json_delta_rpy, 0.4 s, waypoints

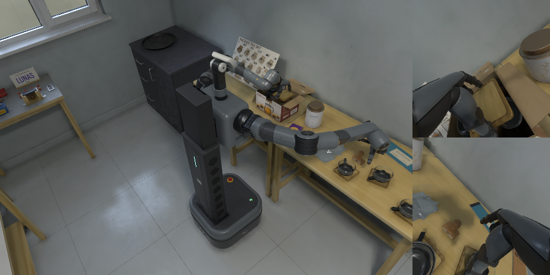R 521 -628 878, 1 -4 -100, 99 17 0, 71, tips 17 -13 122, 29 106 124, 6 44 75, -13 40 67. L 540 15 917, 6 10 -99, -99 -9 -7, 66, tips 16 10 123, 29 -101 125, 6 -44 64, -14 -42 57. Base. Camera -653 -1007 2055, 36 63 -69, 80 -58 -11

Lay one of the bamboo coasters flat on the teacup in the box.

{"right": {"position": {"x": -2.9, "y": -71.9, "z": -30.7}, "rotation": {"roll": -0.6, "pitch": -0.1, "yaw": -2.8}, "thumb": {"thumb_x": 0.1, "thumb_y": -0.1, "thumb_z": 0.3}, "index": {"index_x": -0.4, "index_y": 0.3, "index_z": 0.0}, "middle": {"middle_x": 0.0, "middle_y": 0.0, "middle_z": -0.1}, "ring": {"ring_x": -0.2, "ring_y": 0.0, "ring_z": -0.3}}, "left": {"position": {"x": 0.1, "y": -0.2, "z": 0.1}, "grip": 0.53, "thumb": {"thumb_x": 1.8, "thumb_y": -15.7, "thumb_z": 3.2}, "index": {"index_x": -1.9, "index_y": 18.2, "index_z": 2.7}, "middle": {"middle_x": 0.0, "middle_y": 0.0, "middle_z": -0.1}, "ring": {"ring_x": 0.1, "ring_y": -0.1, "ring_z": 0.0}}}
